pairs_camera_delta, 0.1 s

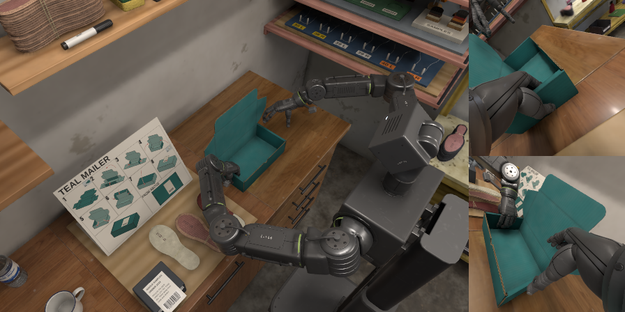R 170 -134 1383, -25 73 64, -97 -18 -17, 81, tips 12 -10 103, 18 89 104, 3 89 106, -10 90 102, -23 87 86. L -4 98 1367, 7 65 76, -67 59 -44, 4, tips 13 -31 104, 18 -48 105, 3 -48 104, -11 -48 102, -24 -47 92. Base. Camera 2082, 1 -61 -79

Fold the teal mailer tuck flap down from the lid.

R: position x=-9 y=-10 z=-16 rotation rx=+1.0 ry=+1.4 rz=+14.0 thumb thumb_x=+0 thumb_y=+0 thumb_z=+1 index index_x=+0 index_y=+0 index_z=+0 middle middle_x=+0 middle_y=+0 middle_z=+0 ring ring_x=+0 ring_y=-1 ring_z=+0 little little_x=+0 little_y=+0 little_z=+0 | L: position x=+0 y=+2 z=+3 rotation rx=-0.1 ry=-0.1 rz=-0.2 grip=-4 thumb thumb_x=+1 thumb_y=-18 thumb_z=-7 index index_x=-1 index_y=+10 index_z=-4 middle middle_x=+0 middle_y=+4 middle_z=-2 ring ring_x=+1 ring_y=+3 ring_z=-1 little little_x=+0 little_y=+3 little_z=-1 | base forward=+0 left=+0 turn_left=+0.0
